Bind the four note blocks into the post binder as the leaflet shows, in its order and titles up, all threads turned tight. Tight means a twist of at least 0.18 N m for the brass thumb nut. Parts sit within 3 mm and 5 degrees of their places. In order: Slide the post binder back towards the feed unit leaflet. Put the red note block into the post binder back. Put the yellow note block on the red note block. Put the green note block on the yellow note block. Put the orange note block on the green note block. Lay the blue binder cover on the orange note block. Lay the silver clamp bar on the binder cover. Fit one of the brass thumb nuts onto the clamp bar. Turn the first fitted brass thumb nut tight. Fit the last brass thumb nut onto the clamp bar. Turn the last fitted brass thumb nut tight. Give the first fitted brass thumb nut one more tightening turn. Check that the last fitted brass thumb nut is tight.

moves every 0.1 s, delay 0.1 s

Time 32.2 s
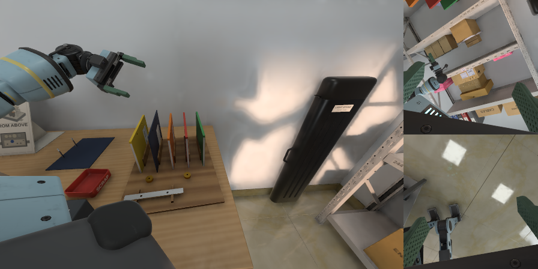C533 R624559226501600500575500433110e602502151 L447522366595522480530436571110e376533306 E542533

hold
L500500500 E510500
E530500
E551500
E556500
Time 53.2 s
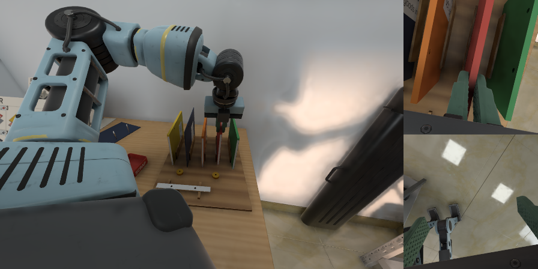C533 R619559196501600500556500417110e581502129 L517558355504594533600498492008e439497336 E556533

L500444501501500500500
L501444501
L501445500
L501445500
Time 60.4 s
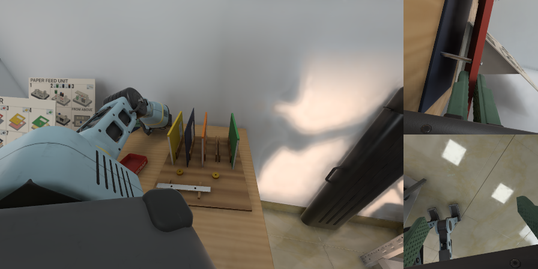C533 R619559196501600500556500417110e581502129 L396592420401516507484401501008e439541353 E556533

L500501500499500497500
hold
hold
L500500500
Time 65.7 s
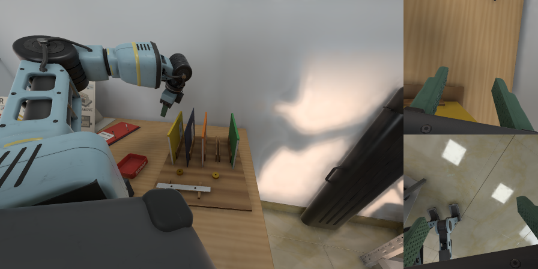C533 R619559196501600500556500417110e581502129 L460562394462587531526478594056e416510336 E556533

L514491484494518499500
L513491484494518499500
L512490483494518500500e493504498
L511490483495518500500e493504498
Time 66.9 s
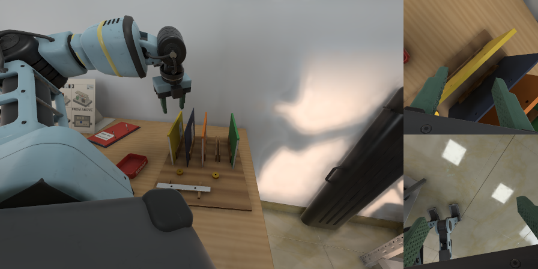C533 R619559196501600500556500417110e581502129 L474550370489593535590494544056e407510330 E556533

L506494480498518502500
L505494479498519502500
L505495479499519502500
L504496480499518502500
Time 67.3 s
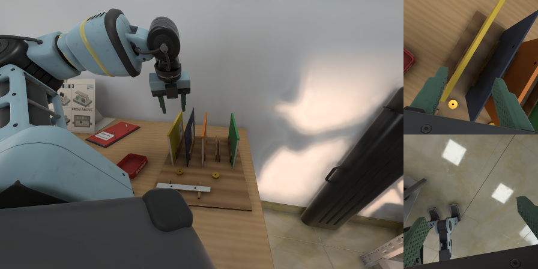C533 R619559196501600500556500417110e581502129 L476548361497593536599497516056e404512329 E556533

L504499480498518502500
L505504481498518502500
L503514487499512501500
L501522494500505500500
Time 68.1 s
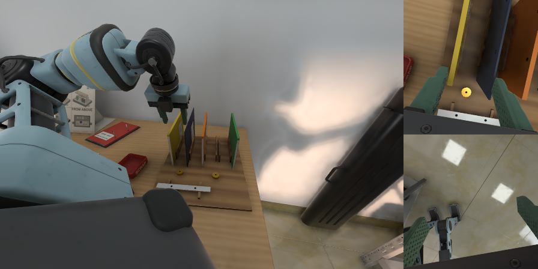C533 R619559196501600500556500417110e581502129 L478554353504594534600500490056e401520331 E556533

L499501501500500500480
L494506506499499500500e494500495
L489512511e488498489
L488515512499499499500e486500488
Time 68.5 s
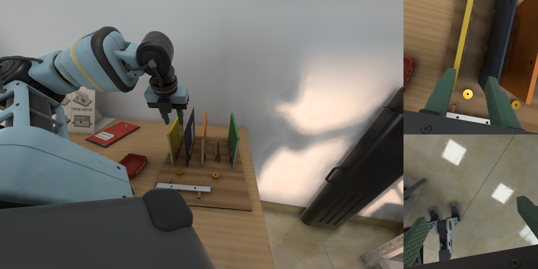C533 R619559196501600500556500417110e581502129 L476557356503594534600500491036e399520329 E556533

L489517511
L492517508
L496517503
L499516500
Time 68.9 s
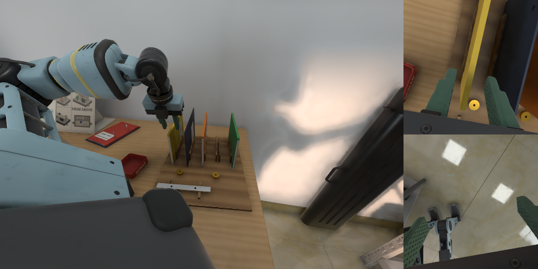C533 R619559196501600500556500417110e581502129 L472565359504594533600499492036e395521326 E556533

L500515500
L500509500
hold
hold
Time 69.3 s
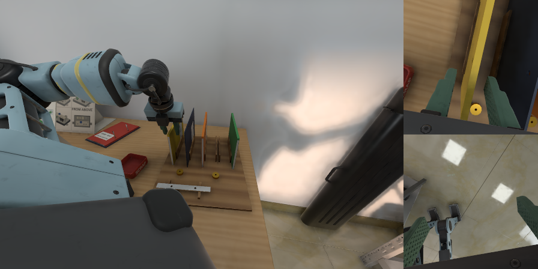C533 R619559196501600500556500417110e581502129 L472569359504594533600499492036e395521326 E556533

L500500500500500499464
hold
L500500500500500500500
hold
hold
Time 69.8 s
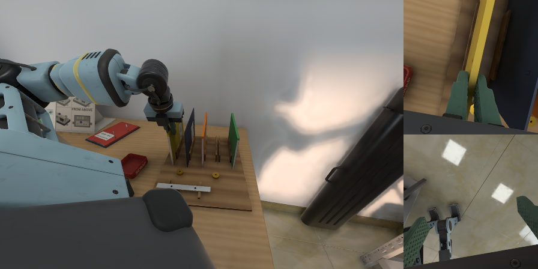C533 R619559196501600500556500417110e581502129 L472569359504594533600498492008e394521326 E556533

hold
L500498500
L500484500
L500467501
L500454501501499500500
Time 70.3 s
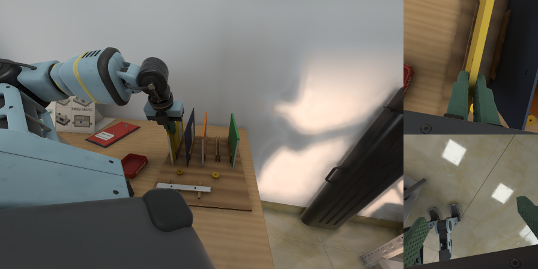C533 R619559196501600500556500417110e581502129 L472566359504594533600498492008e395521326 E556533

L499448503501498500500
L496451508502494500500e507471490
L493459513504488500500e506464483
L491475517505484499500e505475487
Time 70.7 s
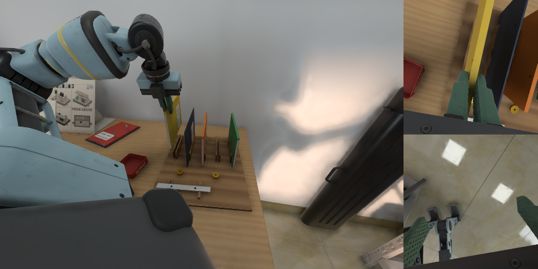C533 R619559196501600500556500417110e581502129 L471545360503594533600498496008e398514325 E556533

L489493520505483499500
L488504521505482499500
L488508520505482499500
L488510519505482500500
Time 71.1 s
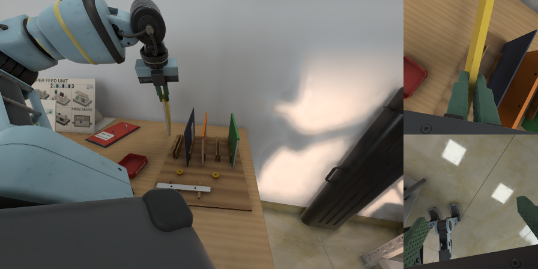C533 R619559196501600500556500417110e581502129 L466541370493592539597496525008e400506321 E556533

L487511519506482500500
L487510519506482499500
L487510519506482499500
L487510518506482500500
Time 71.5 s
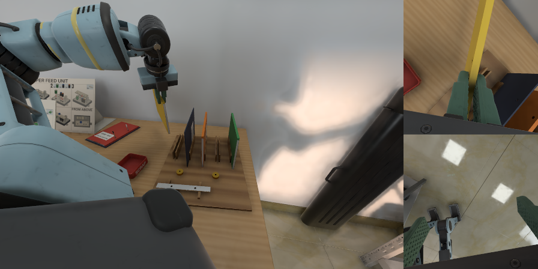C533 R619559196501600500556500417110e581502129 L460546378482589542586493551008e401505322 E556533

L486510517507483500500
L485510517507483500500
L485510517507483500500
L485510516508483500500
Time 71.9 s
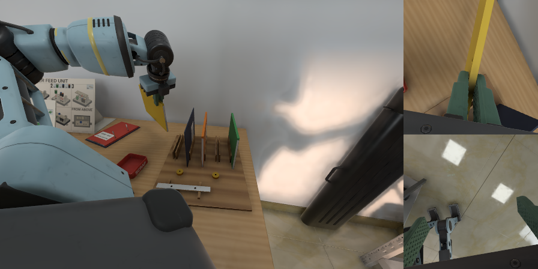C533 R619559196501600500556500417110e581502129 L455550385472586544571488569008e403505323 E556533

L485510516508483500500
L485510515509483500500
L484510515509483501500
L484509515509484501500
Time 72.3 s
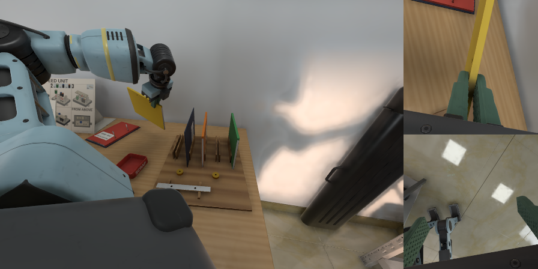C533 R619559196501600500556500417110e581502129 L448555392461581544551479584008e405505326 E556533

L484510514509484501500
L483510513510484501500
L483509513510484502500
L483509513511484502500
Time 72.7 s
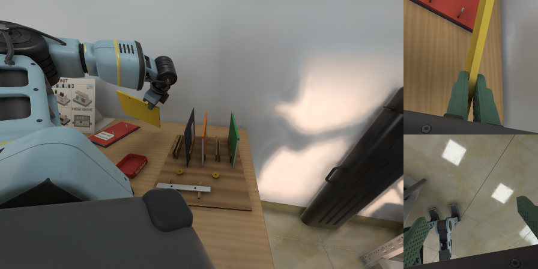C533 R619559196501600500556500417110e581502129 L440560399447573543526466590008e409506330 E556533

L483509512511485502500
L482509511511485502500
L482509510511485502500
L482508510512486503500
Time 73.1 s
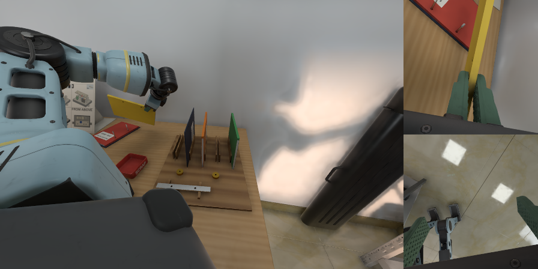C533 R619559196501600500556500417110e581502129 L433564404437566540507454588008e412508333 E556533

L482508510513486503500
L482508509513487503500e503513509
L482507509513487504500e504513509
L482507508513487504500
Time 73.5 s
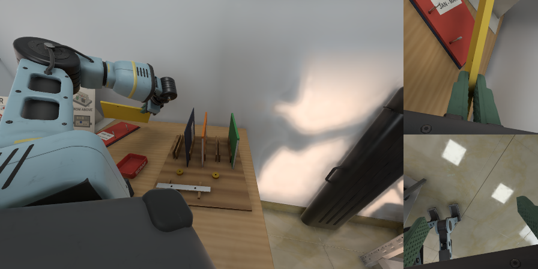C533 R619559196501600500556500417110e581502129 L423568409425556536489436576008e414514337 E556533

L482507508513488504500
L482507507514488504500
L482506506514488505500
L482506506514489505500e511506508
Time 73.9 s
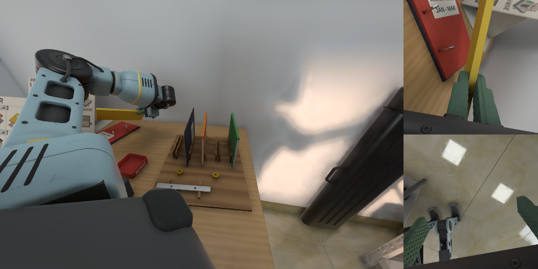C533 R619559196501600500556500417110e581502129 L416571412417546530480423561008e416518340 E556533

L482506506514489506500e513505508
L483505505514489506500
L483506504514490506500
L482506504515490506500
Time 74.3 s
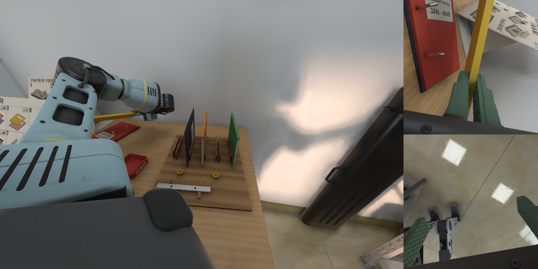C533 R619559196501600500556500417110e581502129 L408574414409533523477411540008e420522344 E556533

L482506504515490506500e514510508
L484505504514490506500e518509509
L486504504514491506500
L487504503511492505500
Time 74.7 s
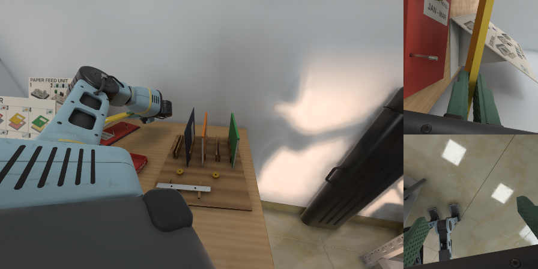C533 R619559196501600500556500417110e581502129 L400577416403521514481403515008e425527347 E556533

L489504502508494504500
L494502501505497503500
hold
hold
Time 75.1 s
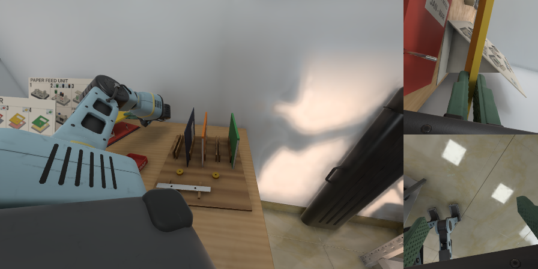C533 R619559196501600500556500417110e581502129 L396579417401514507486401500008e429533350 E556533

hold
hold
L500507502499500501500
L500515505
L501519506499500502500
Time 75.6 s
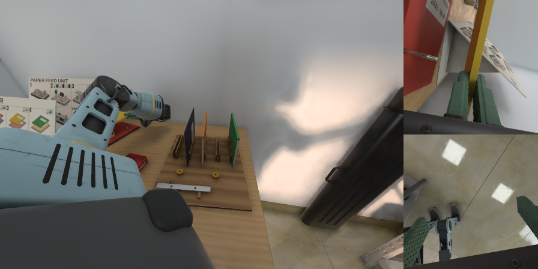C533 R619559196501600500556500417110e581502129 L396581418401514507486401501008e431535351 E556533

L501518506
L500514503
L500510501
L500506500
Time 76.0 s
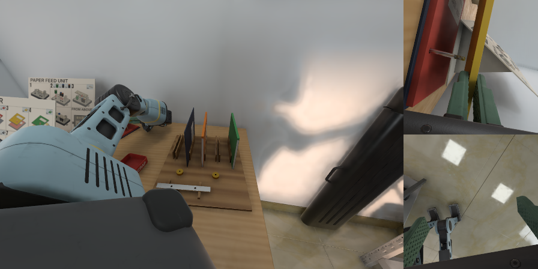C533 R619559196501600500556500417110e581502129 L396587420401513507487401501008e435539352 E556533

L499504500
L498505500
L497507500
L497508500
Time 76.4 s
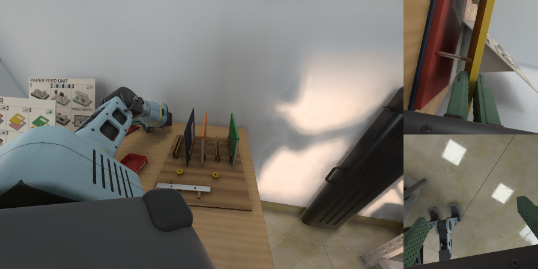C533 R619559196501600500556500417110e581502129 L396589420401511507489401502008e437541353 E556533

L497511500501501497500
L497512500501501494500
L496513500500500492500
L496513501
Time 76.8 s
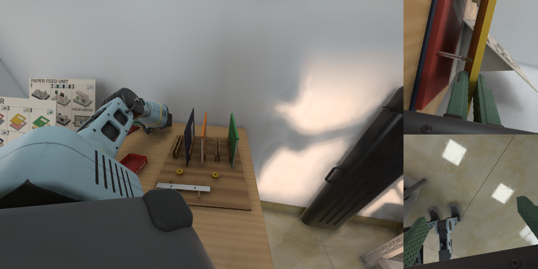C533 R619559196500600500556500417110e581502130 L395589420401512508488401502008e435541353 E556533

hold
L501499500
hold
hold
